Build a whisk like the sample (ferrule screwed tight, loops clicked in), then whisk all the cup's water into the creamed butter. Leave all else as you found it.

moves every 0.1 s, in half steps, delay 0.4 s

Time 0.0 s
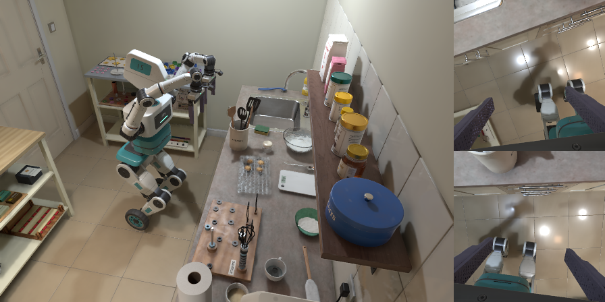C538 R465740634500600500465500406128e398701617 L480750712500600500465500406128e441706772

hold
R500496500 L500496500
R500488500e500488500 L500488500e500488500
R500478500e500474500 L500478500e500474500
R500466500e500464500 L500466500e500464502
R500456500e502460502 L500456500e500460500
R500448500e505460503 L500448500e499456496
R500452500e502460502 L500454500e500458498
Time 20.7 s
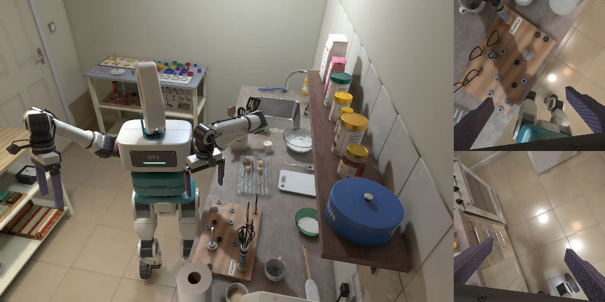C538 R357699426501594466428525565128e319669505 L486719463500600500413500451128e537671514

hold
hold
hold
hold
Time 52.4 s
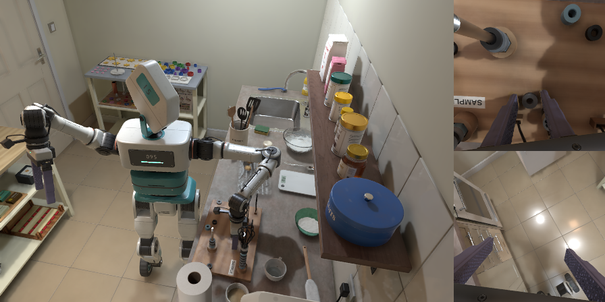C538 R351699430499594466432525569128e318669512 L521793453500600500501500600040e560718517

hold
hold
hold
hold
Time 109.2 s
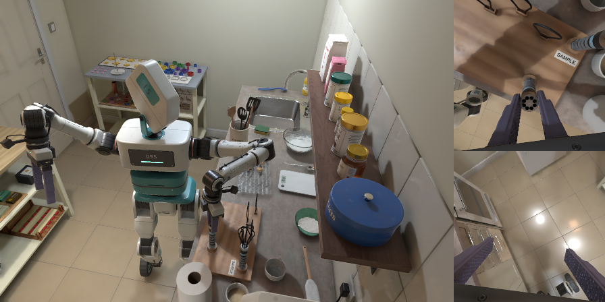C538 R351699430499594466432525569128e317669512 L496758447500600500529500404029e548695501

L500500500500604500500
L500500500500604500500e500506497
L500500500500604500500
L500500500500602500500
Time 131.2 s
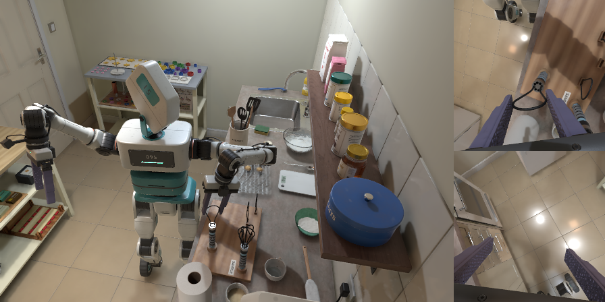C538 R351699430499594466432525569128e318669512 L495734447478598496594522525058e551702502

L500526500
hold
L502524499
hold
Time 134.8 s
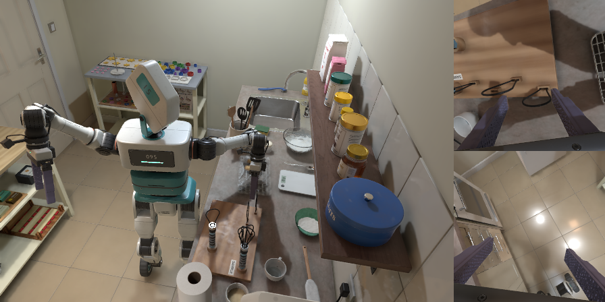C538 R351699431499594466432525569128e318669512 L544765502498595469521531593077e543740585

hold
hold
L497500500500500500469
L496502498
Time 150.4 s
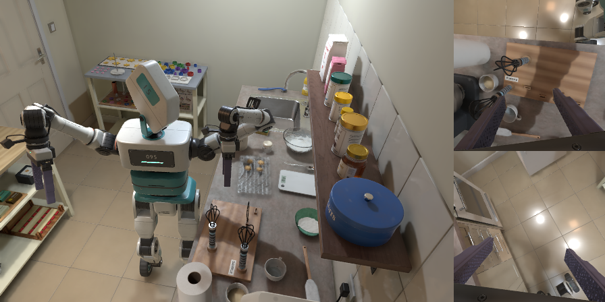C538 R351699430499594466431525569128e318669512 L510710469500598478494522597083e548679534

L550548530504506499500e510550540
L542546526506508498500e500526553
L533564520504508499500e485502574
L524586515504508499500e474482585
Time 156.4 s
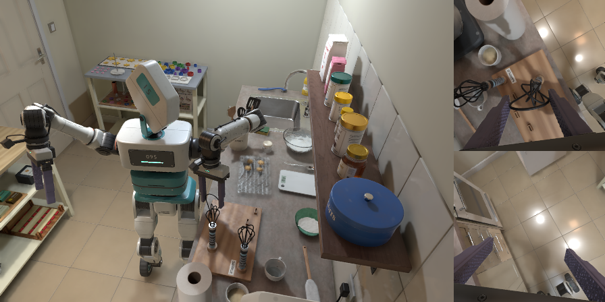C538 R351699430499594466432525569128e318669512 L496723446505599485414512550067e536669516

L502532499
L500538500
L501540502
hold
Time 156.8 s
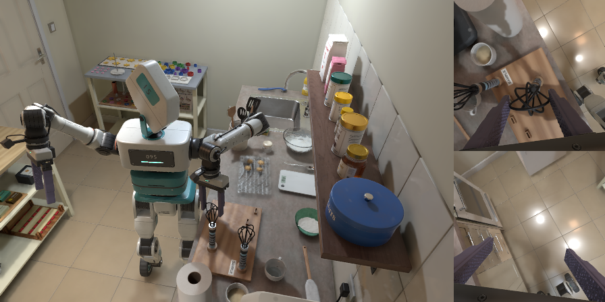C538 R351699431499594466432525569128e318669512 L496733446505599484414512550067e539673515

hold
hold
L506512501504500499519
L507496500
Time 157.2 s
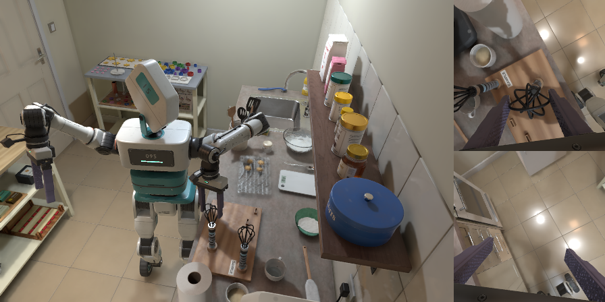C538 R351699431499594465432525569128e317669512 L495735446505598482414513550068e540673515

L504492499
hold
L498494501
hold
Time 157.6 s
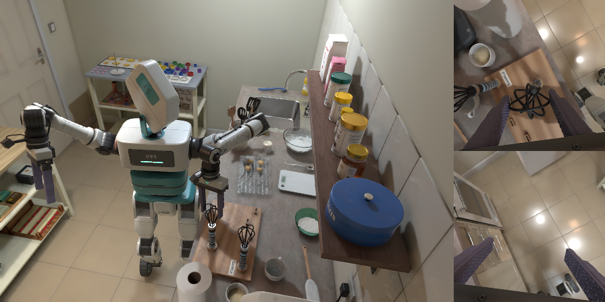C538 R351699431499594466432525569128e317669512 L495735446504599484414512550067e540674515

hold
hold
hold
L526506525500500500519
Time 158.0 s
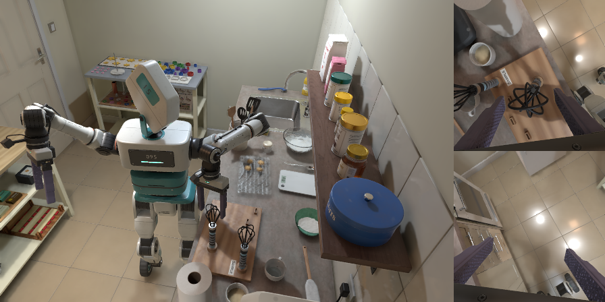C538 R351699431499594466431525569128e318669512 L496734446505599484414512550086e540673515

L553514548
L576526541
L589538518
L588548487502498499500
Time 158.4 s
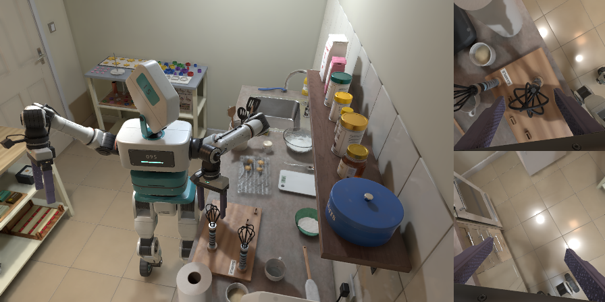C538 R351699430499594466432525569128e318669512 L496734447505599484414512550086e540673515

L581552462499496498500
L580554447487484500500e527560502
L583552440477472500500e530572510
L584548439471468502500
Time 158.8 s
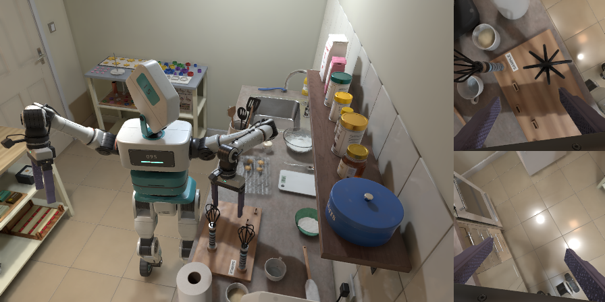C538 R351699431499594466431525569128e318669512 L513741453504599484414512550105e551685524

L583544438470468503500
L583542438469468506500
L586544441469470508500
L585548444467470510500
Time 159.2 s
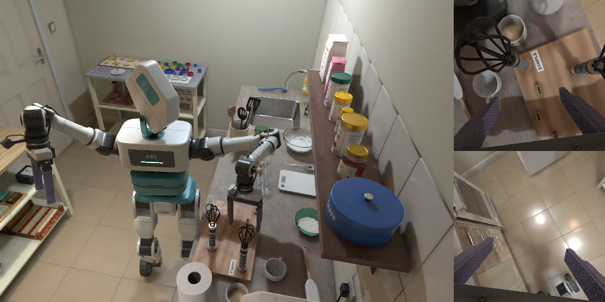C538 R351699430499594466432525569128e318669512 L531752442506596474408516536105e558699526

L582552449467470512500e496626515
L562564463468472514500e482638523
L542574483470474513500e471636534
L522568499474478512500
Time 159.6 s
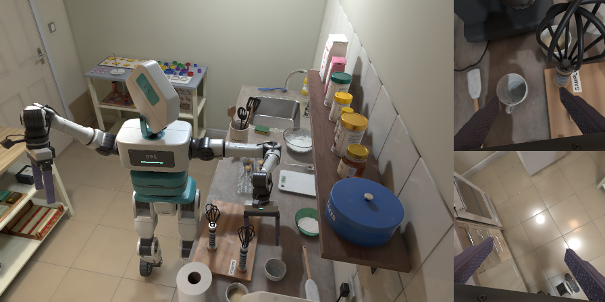C538 R351699430499594466432525569128e318669512 L549762429509589455402515511105e562719529

L508554507480484510500
L501528504488492504500
L501508502
hold
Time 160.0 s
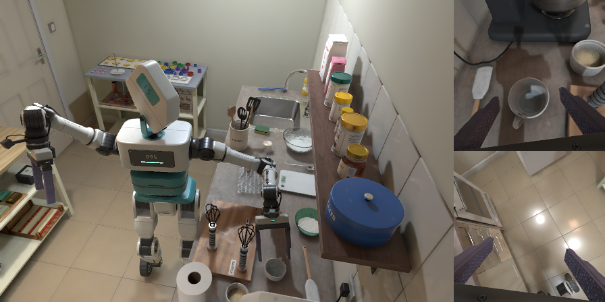C538 R351699430499594466432525569128e318669512 L560776423510577437401504489105e559748534

hold
L504522479
L507542460
L506542461
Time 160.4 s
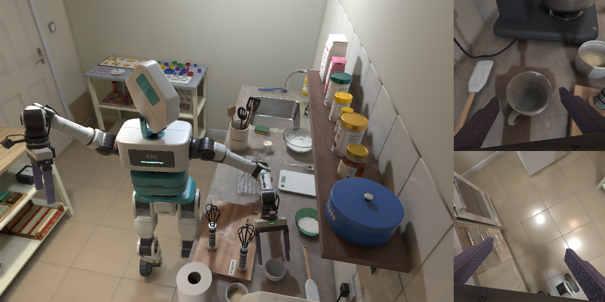C538 R351699430499594466432525569128e318669512 L561782424511573432401500483105e554759540

L504528475
L502512489
L500504497
hold
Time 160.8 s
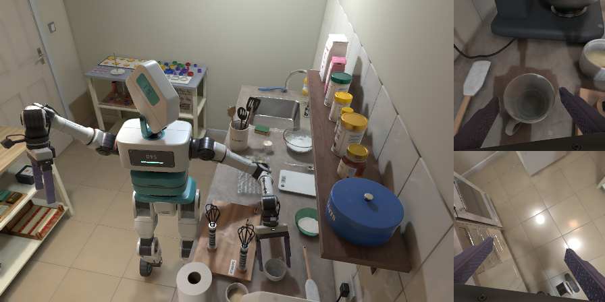C538 R351699430499594466432525569128e318669512 L562787418511573433401500483105e555758537

hold
L500500500500500500469
hold
hold
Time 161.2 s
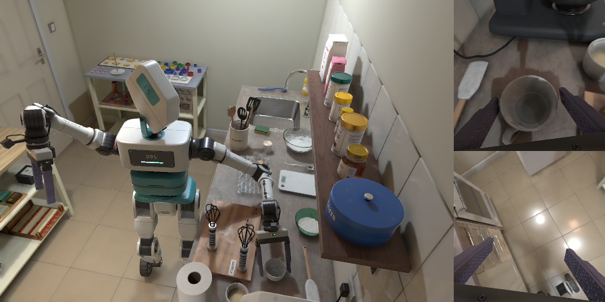C538 R351699431499594466432525569128e318669512 L562790416511573433401500484105e555758535

hold
hold
hold
hold
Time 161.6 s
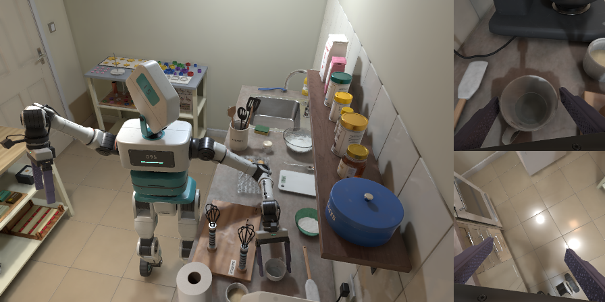C538 R351699430499594466432525569128e318669512 L562790416511573433401500484105e555758535

hold
L504474502501496502500
L508448507501492502500
L513422518503488500500
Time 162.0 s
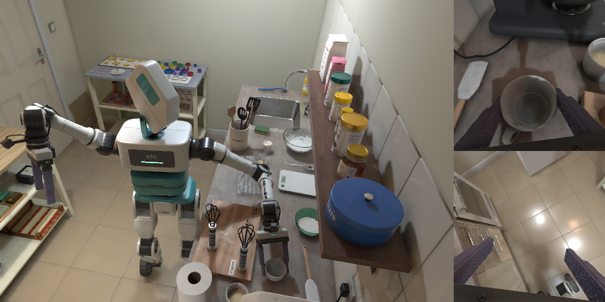C538 R351699430499594466432525569128e318669512 L562790416511573433401500484087e555758535

L518410531504484502500
L523408548504480502500
L527416560504480502500
L530428573504480502500
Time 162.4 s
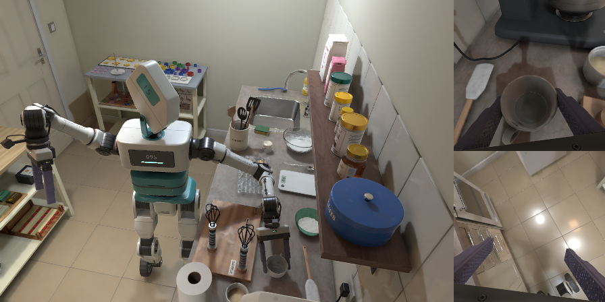C538 R351699430499594466432525569128e318669512 L563783417514574434402499479087e556756534

L531440584504480502500
L531456594504480502500
L530470600506480501500
L531480604506478501500e488526527
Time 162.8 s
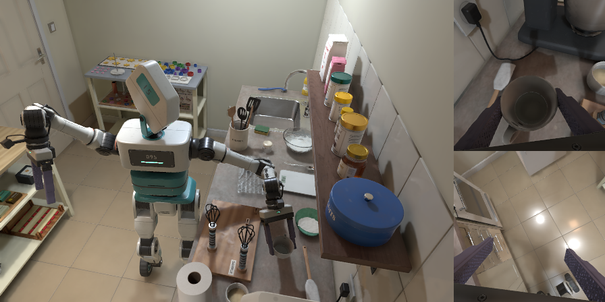C538 R351699430499594466432525569128e318669512 L569764428522576438406499466087e558751534

L532488606507478502500e492512543
L530494607507480502500e493502558
L529498608507480502500e492498566
L529500608506480501500e488496574
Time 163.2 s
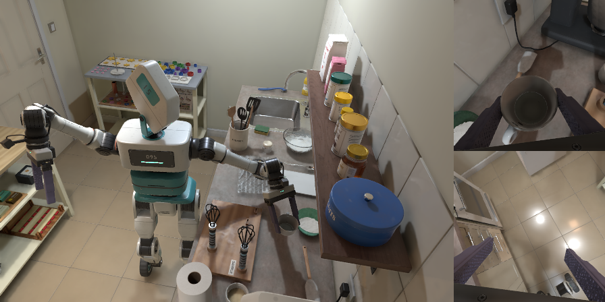C538 R351699430499594466432525569128e318669512 L575754449529577444412499452087e556756537

L529502608507478500500e485494576
L527502610507478500500e480490580
L527504610506480501500e474486585
L527506610506480501500e466484585
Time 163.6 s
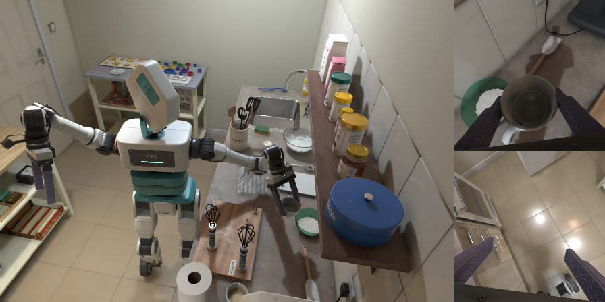C538 R351699430499594466432525569128e318669512 L582753472536580452421499439087e553758549

L526506608507478500500e464494569
L524506609507478500500e464506552
L524508609507480500500e462514543
L523512608506480501500e460514540
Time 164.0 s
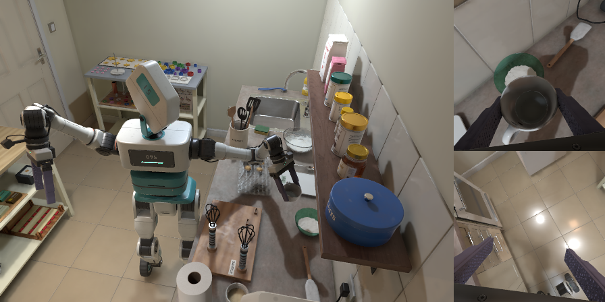C538 R351699430499594466432525569128e318669512 L588754496542582461431501428087e549757567

L523514608507478500500
L523514608507478500500
L523512608507478500500
L522510609507478500500
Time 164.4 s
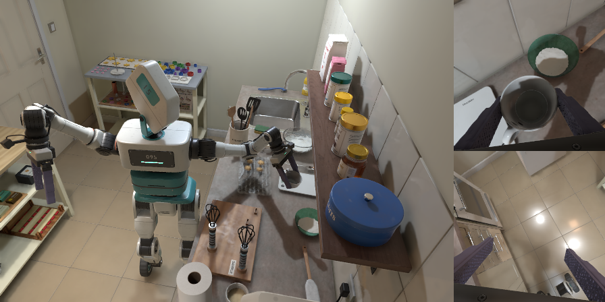C538 R351699430499594466432525569128e318669512 L593756520548583472443505418087e540758579

L522510609507478500500
L520508607507480500500
L520504607508480497500
L522502609508478497500
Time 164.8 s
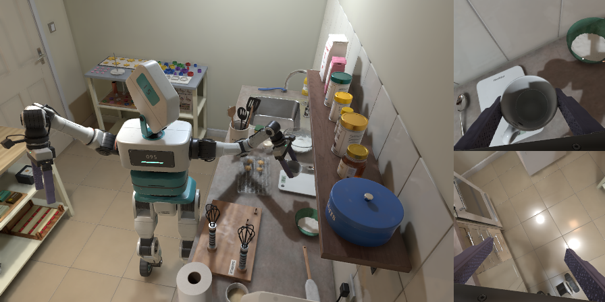C538 R351699430499594466432525569128e318669512 L598759544551584484457509410087e531760587

L522500609507478500500
L522496609506478498500
L519496608508478497500e488492511
L519494608509480498500e493490510
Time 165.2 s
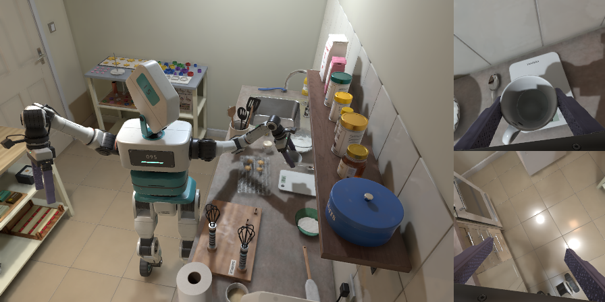C538 R351699430499594466432525569128e318669512 L603760568554584497472514405087e524760594

L520492607509480498500
L520488607509478496500
L519488608509478496500
L519488608508478497500
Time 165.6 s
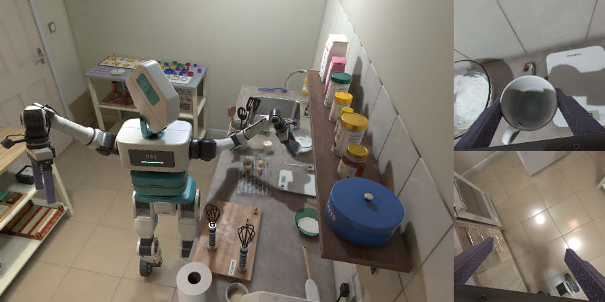C538 R351699431499594466432525569128e318669512 L607760592554584509488519403087e520757598

L519488608508478497500e511478502
L516490605510480497500e521488492
L513494600510480497500e526494488
L511500584508486497500e526496488
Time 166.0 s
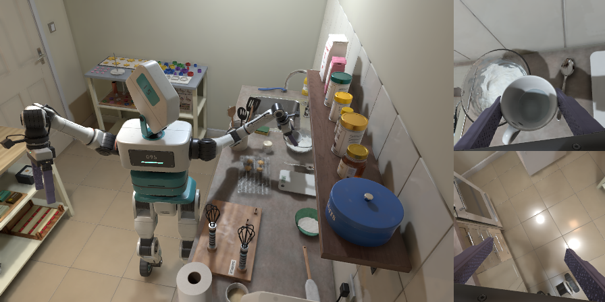C538 R351699430499594466432525569128e318669512 L612758616552582523504525403087e519752601

L506504565503492498500e516498491
L502502536502496499500e506498495
L502498509502498499500
hold
